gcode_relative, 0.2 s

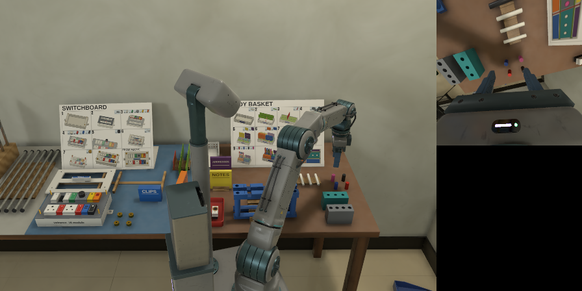R 520 386 140, 0 -1 -100, 44 90 0, 63. Base. Camera -237 -796 1064, 19 82 -54, 97 -24 -2

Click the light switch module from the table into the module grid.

G91 G1 X-0.4 Y0.2 Z0.2 A0.0 B-0.1 C0.3 S62.6
M100 (base) 47.0 1.1 2.9
